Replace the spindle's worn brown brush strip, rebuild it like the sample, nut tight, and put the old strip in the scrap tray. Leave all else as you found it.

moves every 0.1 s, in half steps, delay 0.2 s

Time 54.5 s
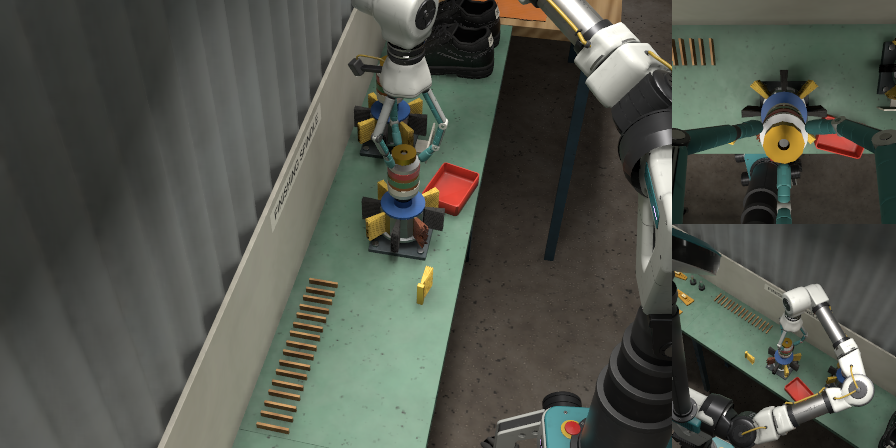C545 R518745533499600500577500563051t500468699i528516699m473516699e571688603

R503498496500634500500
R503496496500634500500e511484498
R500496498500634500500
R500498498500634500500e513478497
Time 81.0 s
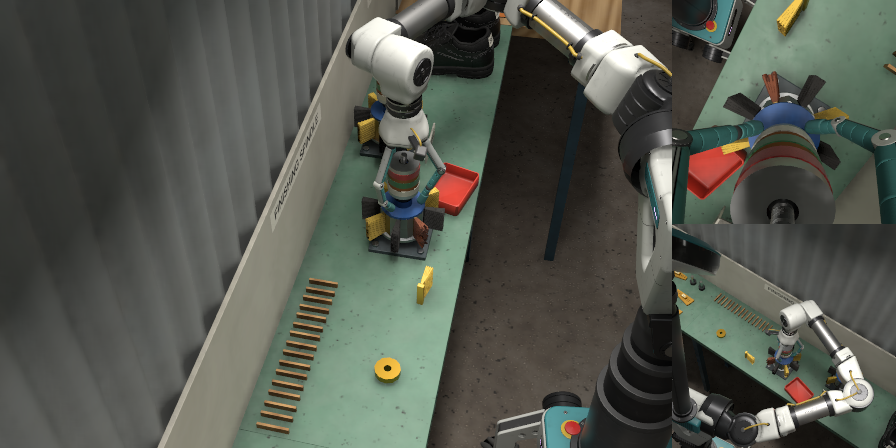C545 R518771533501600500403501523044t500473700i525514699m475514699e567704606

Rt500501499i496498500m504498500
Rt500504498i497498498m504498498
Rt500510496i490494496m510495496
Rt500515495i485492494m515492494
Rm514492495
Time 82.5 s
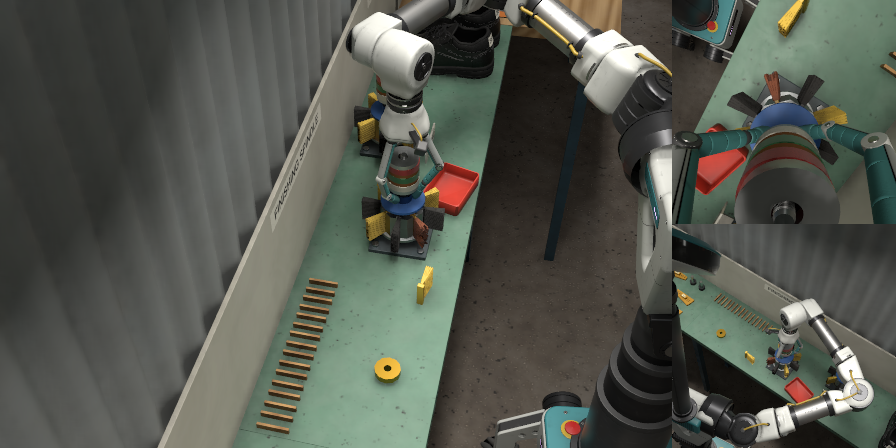C545 R518767533500600500403500523027t500480698i518510698m482510699e567702606

hold
hold
hold
Rt500512497i487491495m514493495
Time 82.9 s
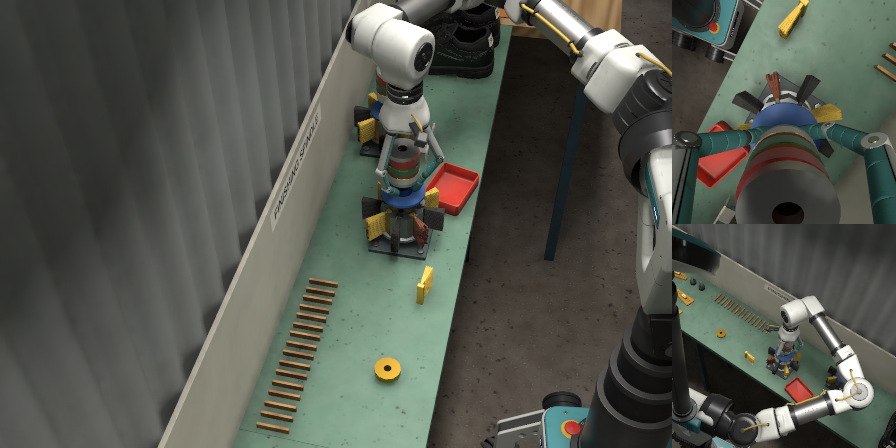C545 R518764533500600500403500523027t500480698i518510698m482509699e567701605

hold
R500486498
R501470496
R501446496
R501424496
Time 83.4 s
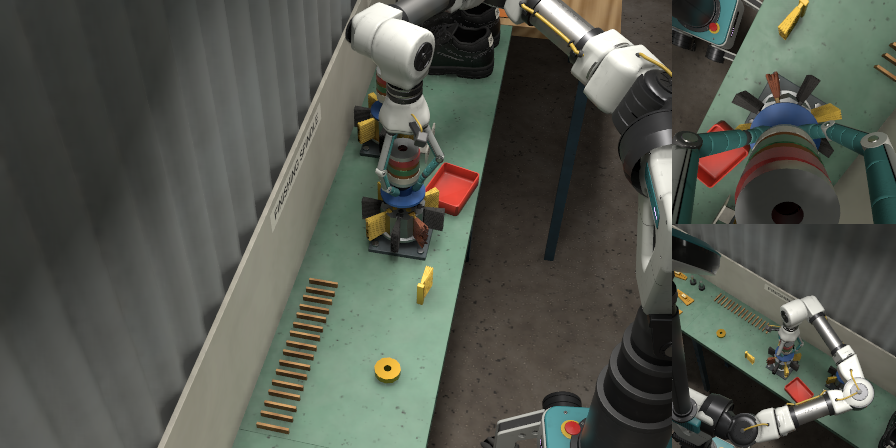C545 R518763533501600500403500523027t500480699i518510698m483510698e567701605

R500404498e506464493
R500388498e506454489
R501386496500502500500
R500396492500504500500
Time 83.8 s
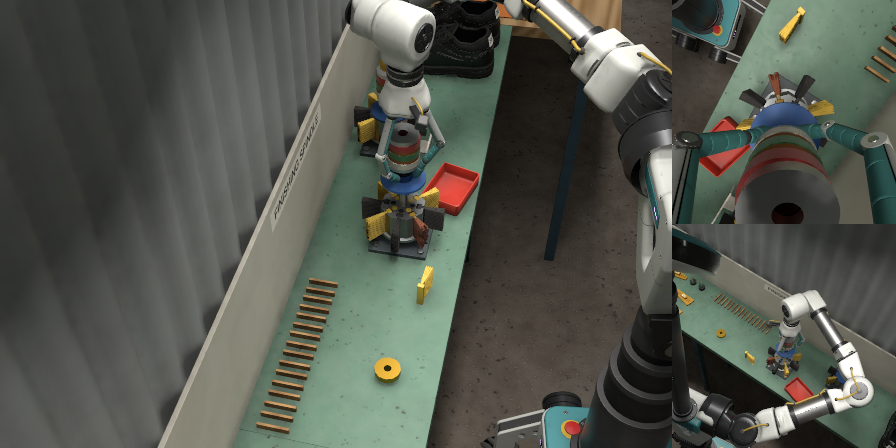C545 R518751533500600500403500524027t500480699i518510698m482509698e567695603

R499418484500504500500
R495440474500506500500
R490466461500506500500
R485492446500508500500t500511497i485491495m513492495
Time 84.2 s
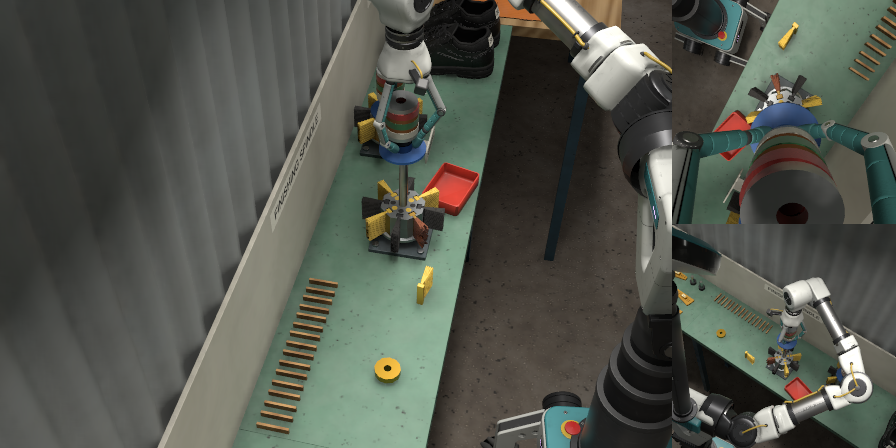C545 R518735532500600500403501525027t500481699i518510698m483510698e566689600

R480520430500510500500e463492464
R477544417500514500500
R474562411502516502500
R472574408500516502500
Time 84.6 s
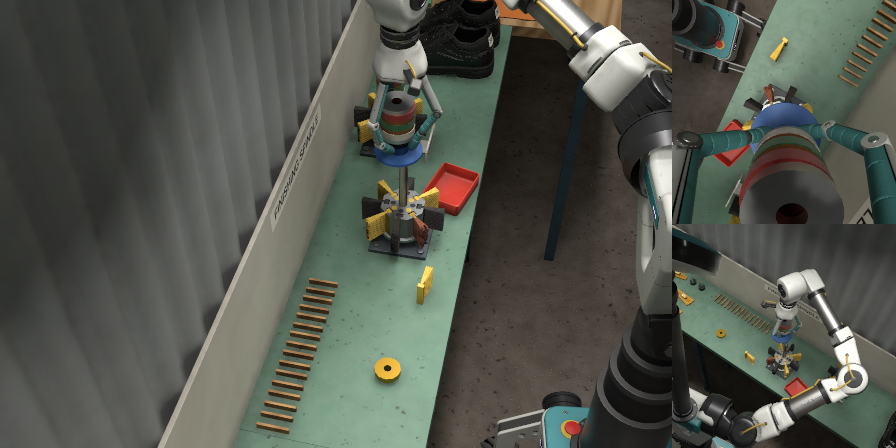C545 R515735523501600500405501530027t500481699i518510699m483510698e559686593

R472580410500516502500
R473584413500516500500e447524450
R475586413500516500500e450524448
R475586415500516502500e451524443
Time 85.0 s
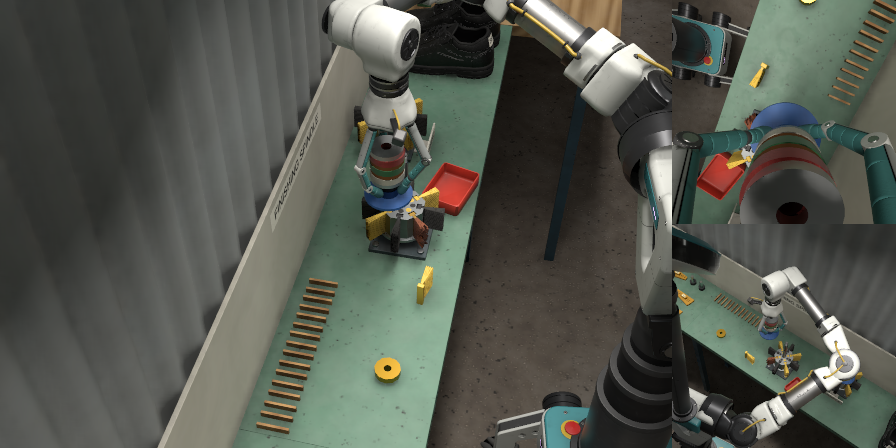C545 R510748507500600500408500539027t500481699i518510699m483510698e549689583

R475588415500516502500
R476590419500516502500
R477592424500516502500
R480596430498516502500
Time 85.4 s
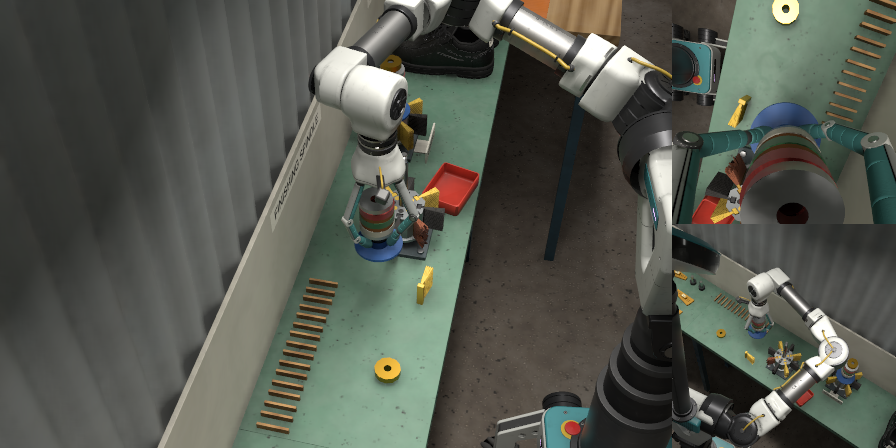C545 R505763493500600500412500548027t500481699i518510699m483510698e541694572

R484594441498516502500
R487588454500514502500
R494572470500510500500
R497556485500506500500e489526485
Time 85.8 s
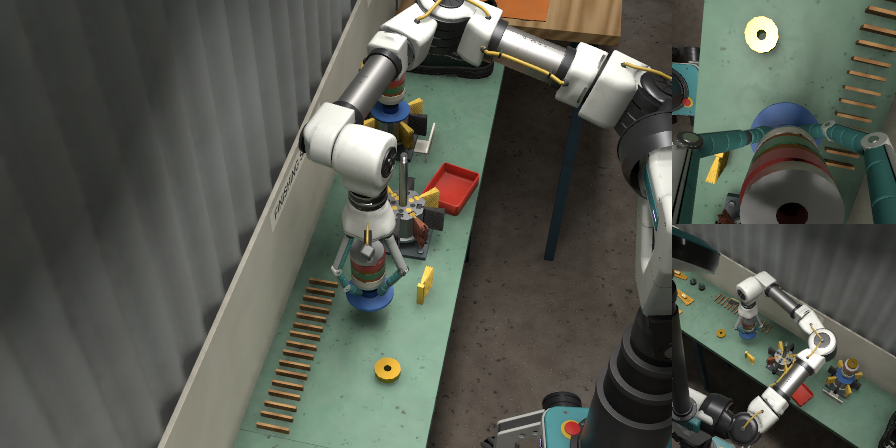C545 R501780482500600500417500556027t500481699i518510699m483510698e534702563

R501540494
R500528498500502502500
R502518498
hold
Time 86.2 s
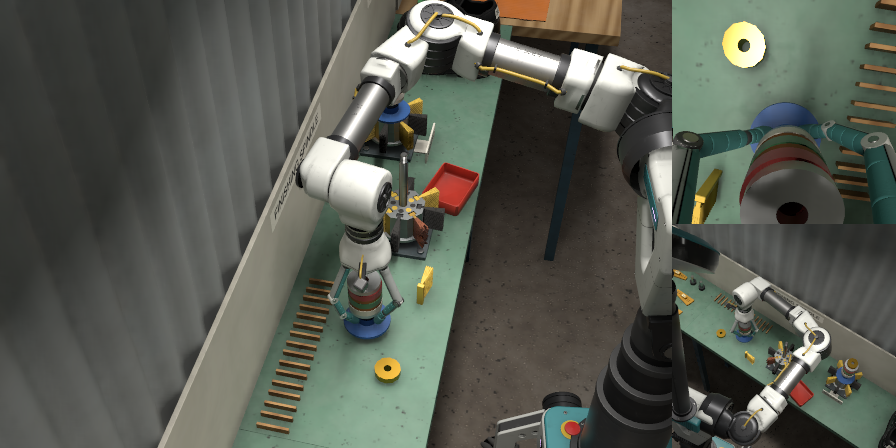C545 R500790479500600500419500559027t500481699i518510699m483510698e533705561

hold
hold
hold
R503498496t500505499i492495498m507496498
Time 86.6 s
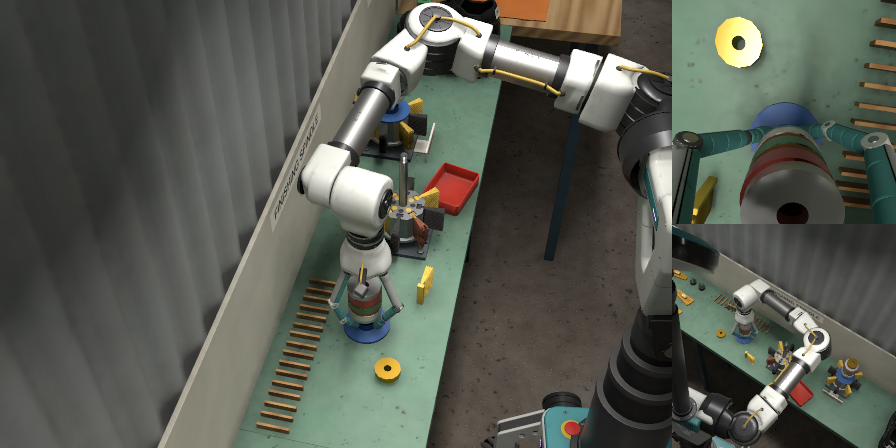C545 R500792479500600500420500560027t500481699i518510699m483510698e532706561

Rt500501500i500500501m500500501
Rt500499500i501500500m499500500
Rt500499499i501501499m499501499
Rt500498499i502501499m499501499
Rt500497500i502501500m498501500
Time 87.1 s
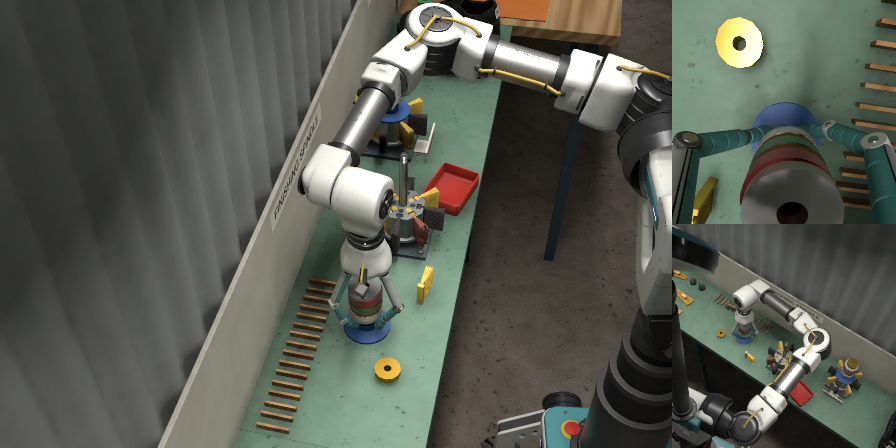C545 R500792479500600500420500560032t500479698i520511699m481511699e532706561

Rt500491501i507504501m493504501
Rt500486501i512507501m488507501
Rt500484500i514508500m486509500
Rt500489500m490506500
hold
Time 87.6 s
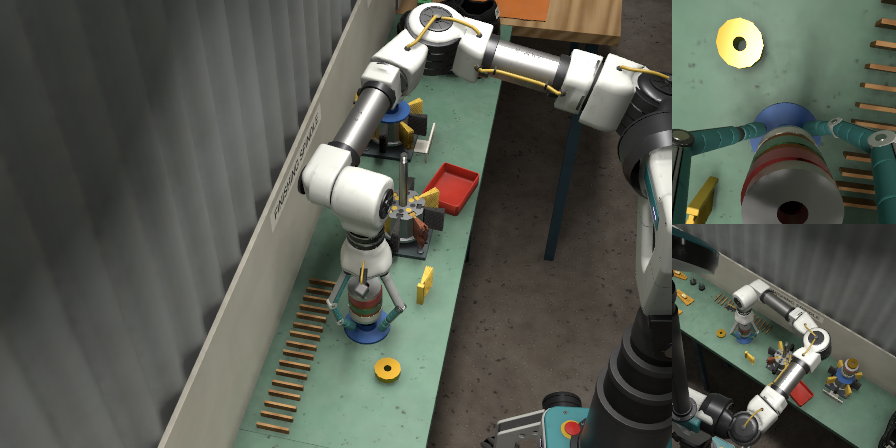C545 R500792479500600500420500560049t500469699i527516700m473515699e532706561

Ri501501500
R502490498
R502478498
R500460498
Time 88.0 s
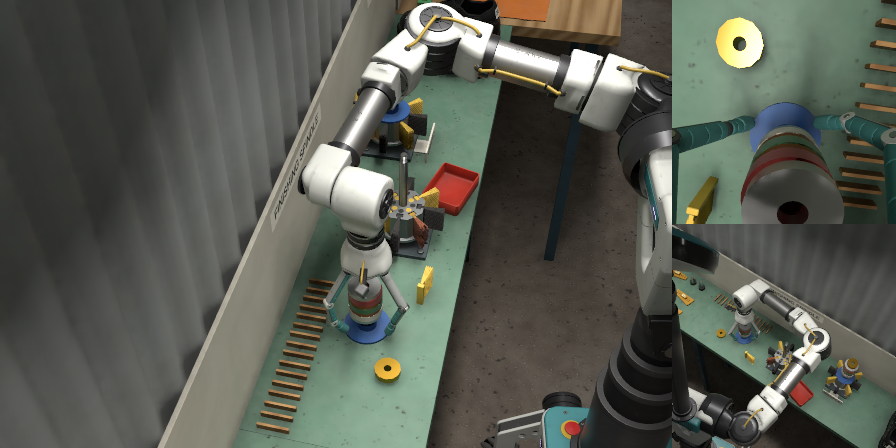C545 R500792479500600500420500560071t500458699i536521699m464521699e532706561

R500440498
R500418498
R502396498
R504386499500502500500
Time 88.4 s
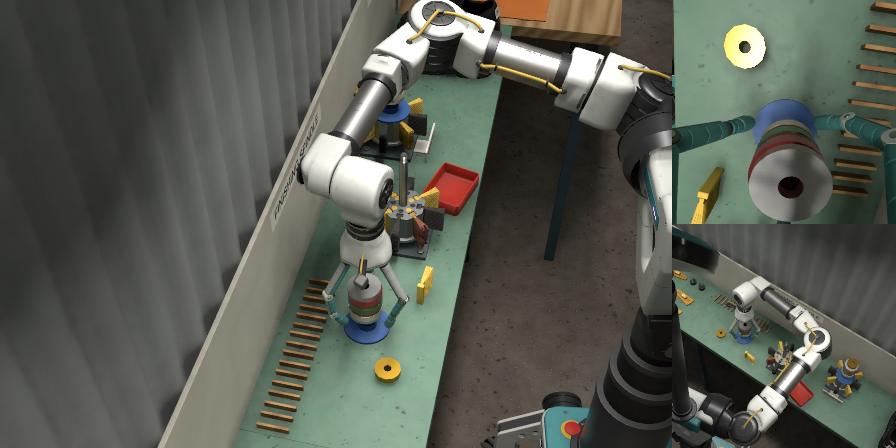C545 R500783479500600500420500560071t500458699i536521699m464521699e533702562

R504384503500506500500
R505400513500510500500e521452508
R510422529500514500500
R516450550500516500500
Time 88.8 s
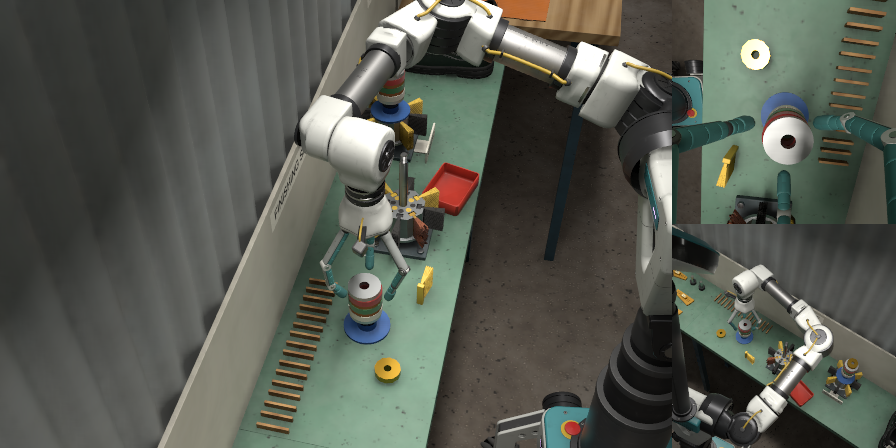C545 R500767480500600499421500561071t500458699i536521699m464521699e535696562

R523476574500520498500
R534498593500522498500
R548512602502524498500
R565518600502526500500e563508599
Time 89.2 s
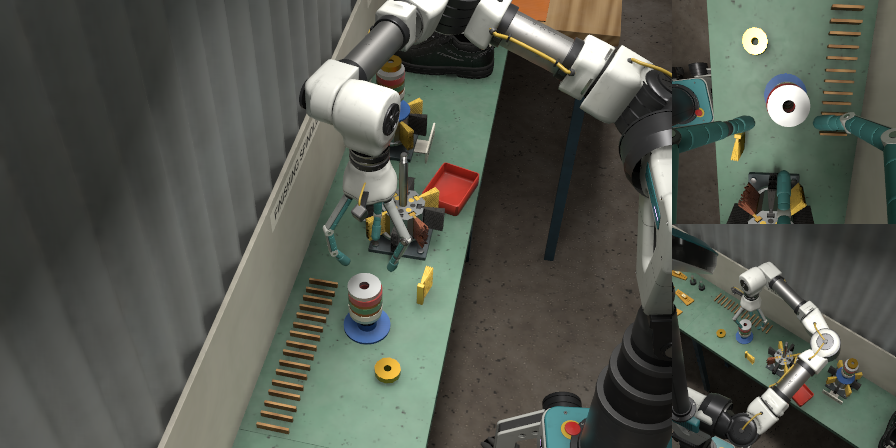C545 R504759491500600499429501570071t500458699i536521699m464521699e542691572

R578522594502526500500
R585522583500526500500
R585520571500524498500
R574516556500520498500
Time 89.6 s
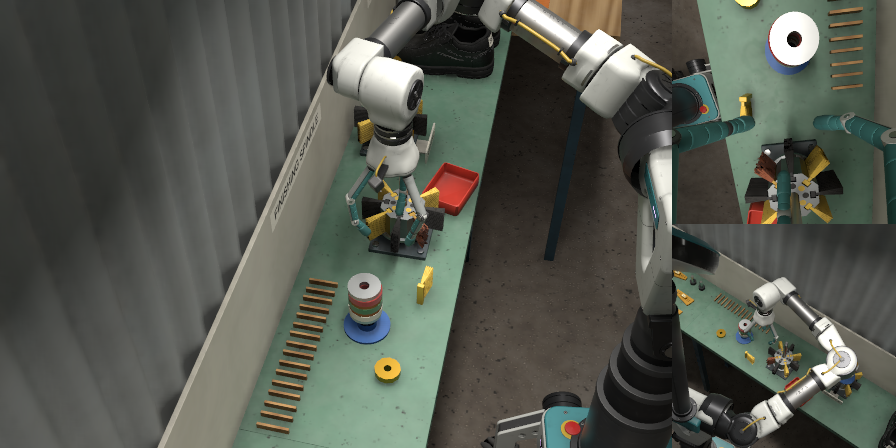C545 R515763508499600499440500580071t500458699i536521699m464521699e553692589

R559512541502516498500
R540508525
R522502511
R510500502500502498500
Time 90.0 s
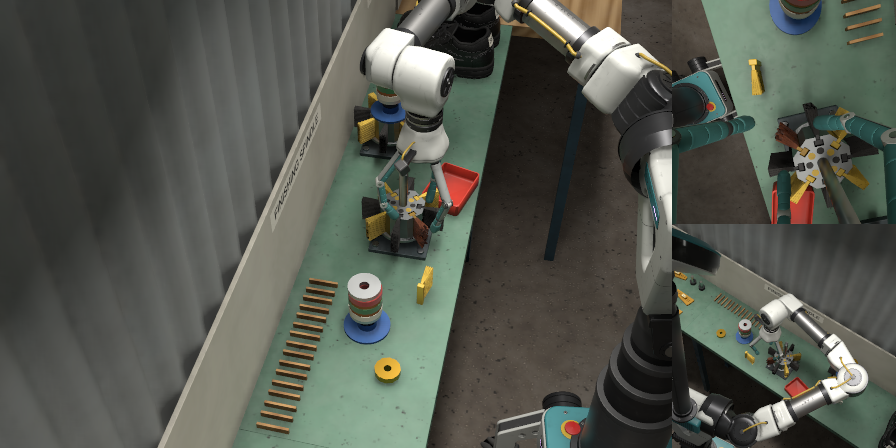C545 R525765517499600499448500586071t500458699i536521699m464521699e560694597

R503498496
hold
hold
R502510498t500505500i495497500m505497500
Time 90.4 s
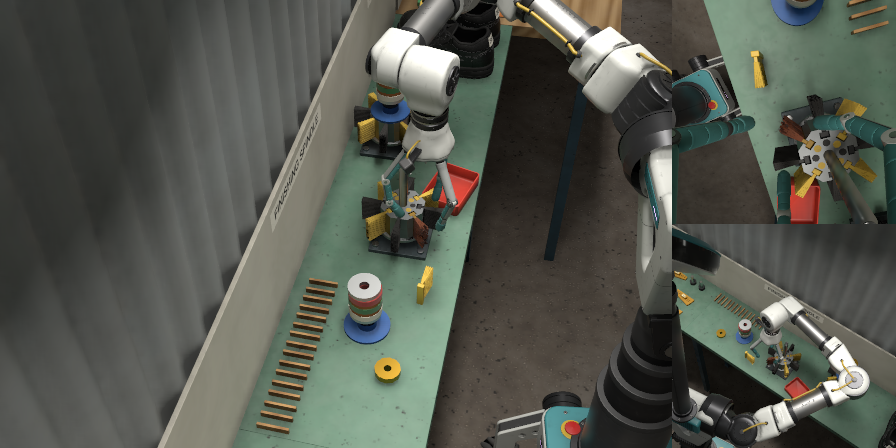C545 R527766517500600500449500586071t500458699i536521699m464521699e562695599

R502524498t500511500i491494500m509495500
R502538498t500512500i490494500m510494500e501512504
R500542498t500512500i490494500m510494500e499516504
R501540496t500506500i495497500m505497500
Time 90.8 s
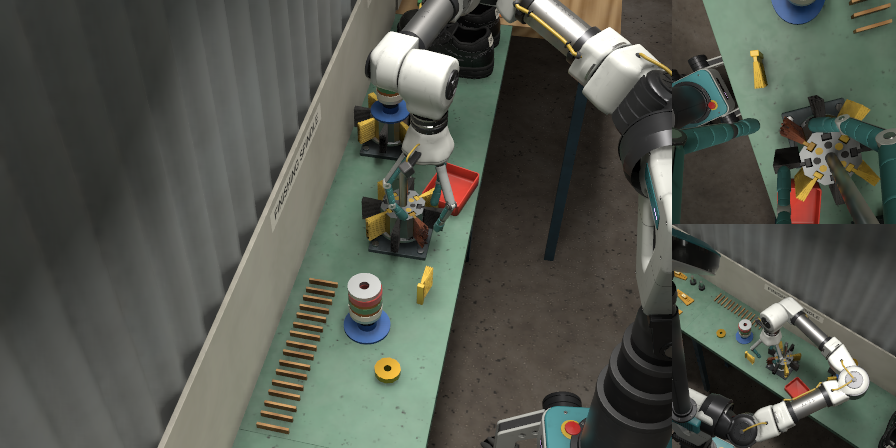C545 R527769518500600500449500586052t500468699i528516699m472516699e561696599

R501538496t500504499i494497499m506497499
R500532498t500501500i499500500m501499500
R502526498t500503500i496498500m504498500
R502516498i496498499m504498499
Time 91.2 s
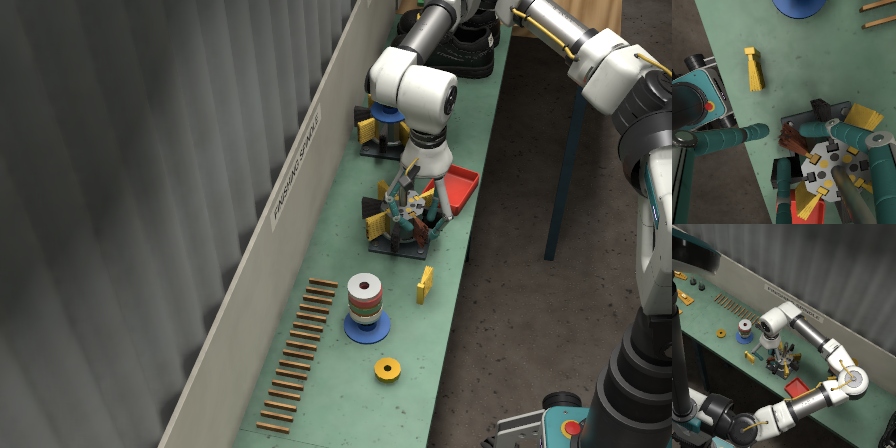C545 R527776517500600500449500586036t500476699i521512699m479512699e560699599

Rt500508498i489494497m511494497
Rt500500501i500500501m500500501
Rt500504499i496497499m504497499
Rt500497501i504502502m495503502
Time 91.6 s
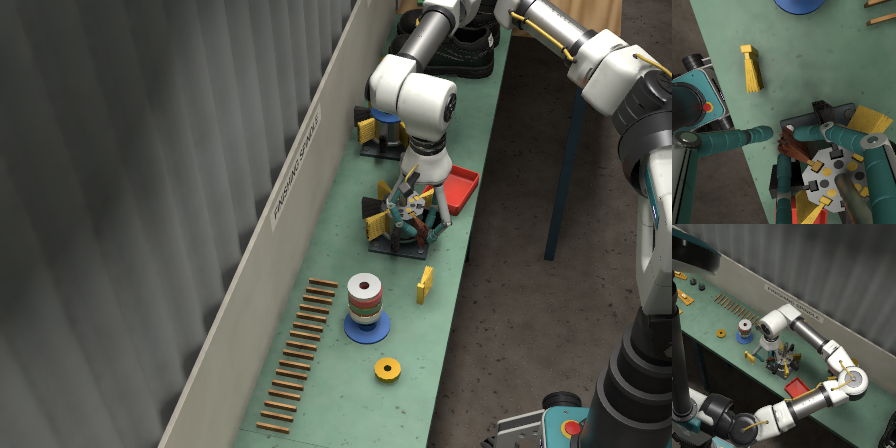C545 R527778517500600500449500586021t500481698i514508698m486508698e560700599

Rt500501501i500500501m500500501
Rt500502501i499499501m501499501
Rt500504500i496498500m504498500
Rt500505500i496498500m504498500
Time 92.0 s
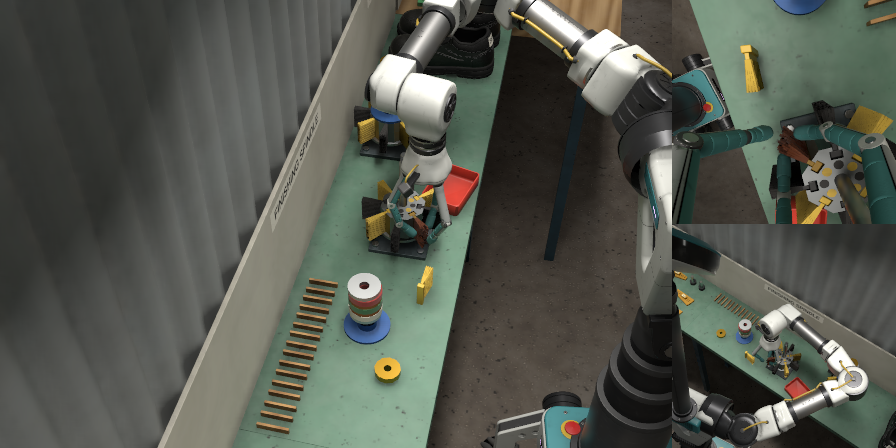C545 R527778517500600500449500586023t500481700i515509699m485509699e560700599

Rt500505500i496498500m504498500
Rt500505500i496498500m504498500
Rt500505500i496498500m504498500
Rt500501500i499500500m501499500
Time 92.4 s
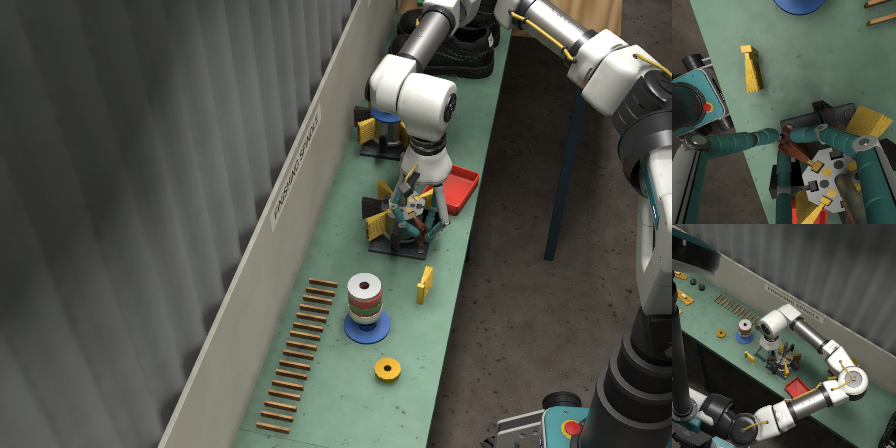C545 R527778517500600500449500586012t500488700i511506700m489507700e560700599

Rt500506497i492495496m509495496
Rt500512495i484491493m517491493
R503496496t500516493i479488490m521488490
R503484496t500515494i480489491
R502470498t500514495i480489491m520489491
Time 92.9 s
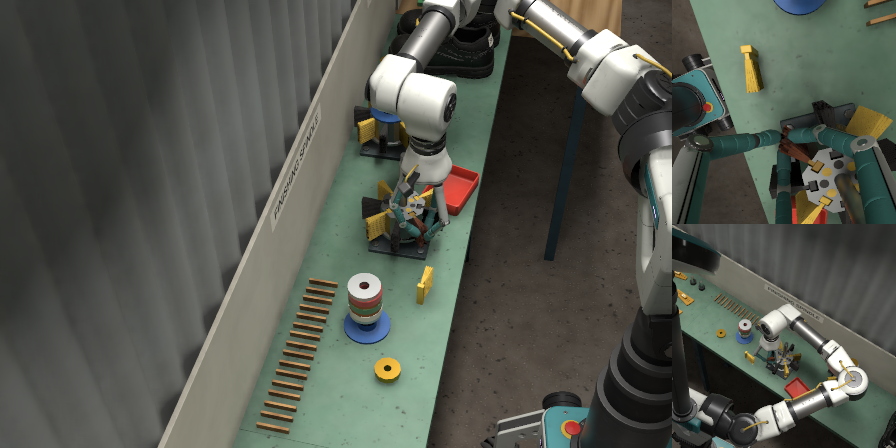C545 R527778517500600500449500586009t500490699i510506699m490506699e560700599

R502452498
R502438498
R502420498502496500500e514466501
R505408503502492500500e520464504
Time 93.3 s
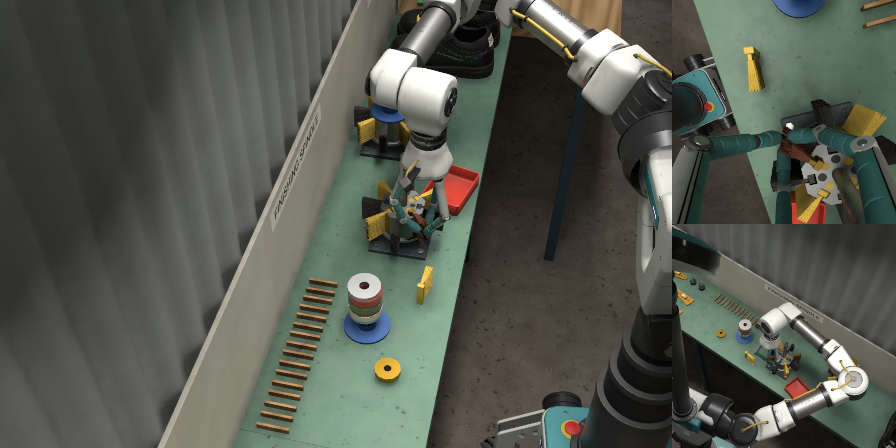C545 R527773517500600500449500586008t500491698i510505699m490505699e561698599

R518414514500488500500e530472512
R535434528500484500500e541490527
R555464550500480500500e562506546
R570488568500476500500t500513496i479489491m521490491
